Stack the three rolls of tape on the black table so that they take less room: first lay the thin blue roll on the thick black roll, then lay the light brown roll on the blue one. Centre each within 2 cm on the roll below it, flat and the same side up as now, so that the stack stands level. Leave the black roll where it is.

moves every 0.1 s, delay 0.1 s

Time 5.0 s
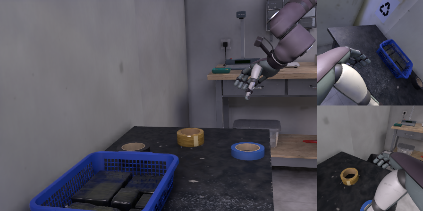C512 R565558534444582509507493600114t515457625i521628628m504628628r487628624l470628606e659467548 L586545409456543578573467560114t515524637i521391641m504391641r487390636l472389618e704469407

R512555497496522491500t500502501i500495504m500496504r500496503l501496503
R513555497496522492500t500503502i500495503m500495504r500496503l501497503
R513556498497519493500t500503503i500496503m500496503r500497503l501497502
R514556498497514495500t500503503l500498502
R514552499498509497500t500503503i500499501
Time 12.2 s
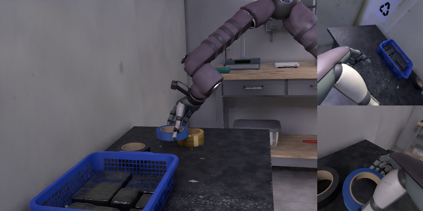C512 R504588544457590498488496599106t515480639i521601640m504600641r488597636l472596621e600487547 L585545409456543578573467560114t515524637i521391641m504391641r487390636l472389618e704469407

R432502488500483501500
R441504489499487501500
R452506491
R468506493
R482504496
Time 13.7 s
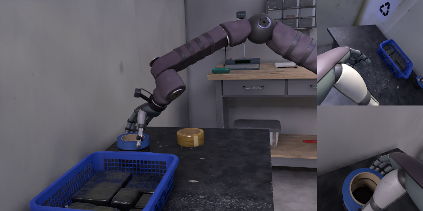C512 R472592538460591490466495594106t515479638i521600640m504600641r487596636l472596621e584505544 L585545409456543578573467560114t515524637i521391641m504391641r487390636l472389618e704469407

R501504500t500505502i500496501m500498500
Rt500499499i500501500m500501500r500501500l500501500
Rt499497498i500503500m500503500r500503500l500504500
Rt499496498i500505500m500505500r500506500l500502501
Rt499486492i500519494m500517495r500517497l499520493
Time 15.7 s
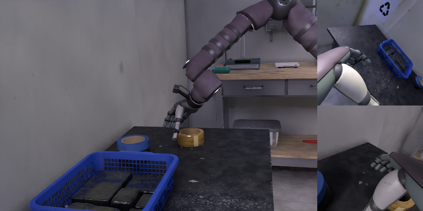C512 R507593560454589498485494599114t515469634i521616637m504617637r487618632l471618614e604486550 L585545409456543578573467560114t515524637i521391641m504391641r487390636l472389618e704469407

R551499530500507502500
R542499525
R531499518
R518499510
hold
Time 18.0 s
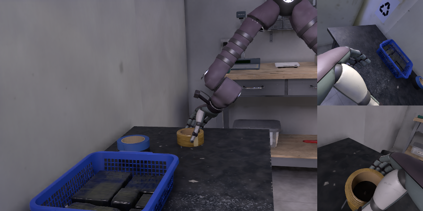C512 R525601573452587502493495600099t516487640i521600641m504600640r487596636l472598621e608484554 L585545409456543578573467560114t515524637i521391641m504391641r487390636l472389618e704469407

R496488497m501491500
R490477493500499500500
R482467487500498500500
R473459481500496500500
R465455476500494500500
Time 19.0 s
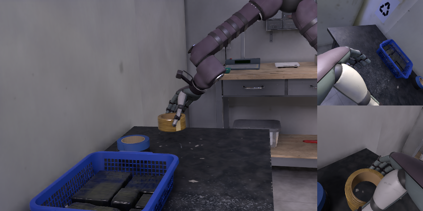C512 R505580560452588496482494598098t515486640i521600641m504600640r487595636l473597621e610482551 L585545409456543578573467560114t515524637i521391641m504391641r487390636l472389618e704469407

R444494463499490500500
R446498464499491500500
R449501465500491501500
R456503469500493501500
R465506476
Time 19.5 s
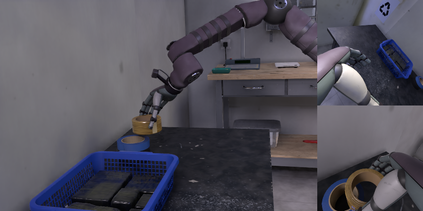C512 R483578544454588489469495595099t515486640i521599641m504600640r487595636l473597621e596491548 L585545409456543578573467560114t515524637i521391641m504391641r487390636l472389618e704469407

R476505483
hold
R496500496
R500499499500500501500
hold
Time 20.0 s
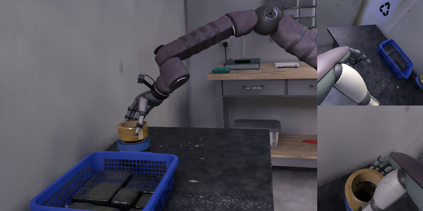C512 R473580538454588488465495594099t515486640i521599641m504600640r487595636l473597621e589498544 L585545409456543578573467560114t515524637i521391641m504391641r487390636l472389618e704469407

hold
R501502499
R502505499
R502507499
R501506500t500516502i499490500m501494500r501497500
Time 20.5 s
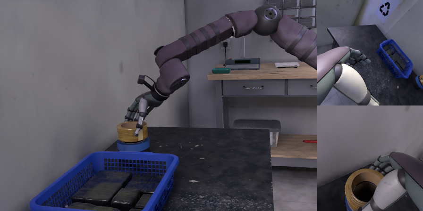C512 R473581537453588488465495594099t515486640i521599641m504600640r487595636l473597621e588499544 L585545409456543578573467560114t515524637i521391641m504391641r487390636l472389618e704469407

R501504500t500505501i500497500m500498500r500499500
Rt500499500i500501500m500501500r500501500l500501500
Rt500497500i500503500m500503500r500504500l500504500
Ri500505500m500505500r500506500
Rt500486495i500516496m500515497r500519497l499514496
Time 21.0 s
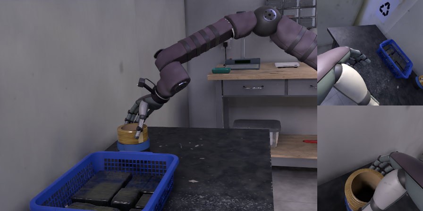C512 R473583537453587488465495594103t515484639i521601641m504601640r487597636l472598621e588499544 L585545409456543578573467560114t515524637i521391641m504391641r487390636l472389618e704469407

Ri500512497m500512497r500516497
Rt500490496
Rt500498499l500505497
Rl500504498
hold
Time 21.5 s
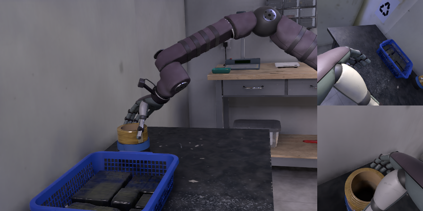C512 R473583537453588488465495594114t515470635i521615638m504615638r487615633l471613617e588499544 L585545409456543578573467560114t515524637i521391641m504391641r487390636l472389618e704469407

hold
R501498500
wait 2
R504485500t500494497i500505497m500505497r500505497l499505497
R508471501t500495497r500506497
R518454504t499493495i500507495m500507495r500507496l499507495
R529447507i500504497m500504497l500504497
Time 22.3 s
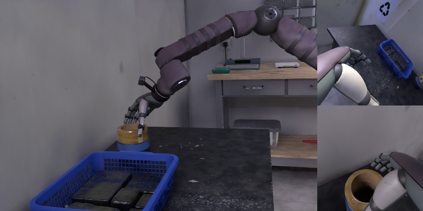C512 R473580537453587488466495594114t515467633i521618635m504618635r487619631l471620613e589498544 L585545409456543578573467560114t515524637i521391641m504391641r487390636l472389618e704469407

R542448510
R550454512t501499499
R550464513
R543472511
R529483507
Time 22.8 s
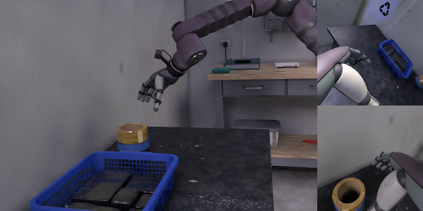C512 R488561541453587488466495594114t515463630i521622633m504622632r487623629l471623610e607483548 L586545409456543578573467560114t515524637i521391641m504391641r487390636l472389618e704469407

R516491504
hold
hold
hold
hold
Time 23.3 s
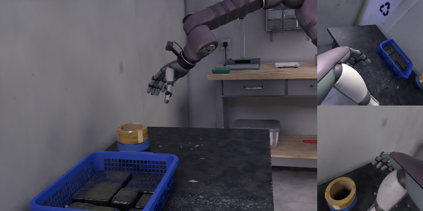C512 R496557543453587488465495594114t515463629i521622633m504622632r487623629l471623610e614479548 L585545409456543578573467560114t515524637i521391641m504391641r487390636l472389618e704469407

hold
hold
hold
hold
hold
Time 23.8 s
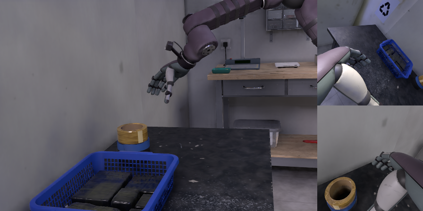C512 R496557543453588488465495594114t515463629i521622633m504622632r487623629l471623610e614479549 L585545409456543578573467560114t515524637i521391641m504391641r487390636l472389618e704469407

hold
hold
hold
hold
hold
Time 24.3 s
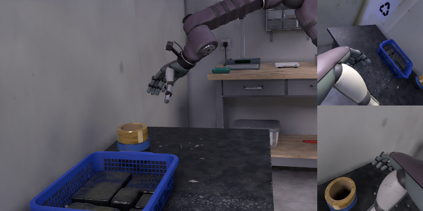C512 R496557543453588488465495594114t515463629i521622633m504622632r487623629l471623610e614479548 L585545409456543578573467560114t515524637i521391641m504391641r487390636l472389618e704469407

done
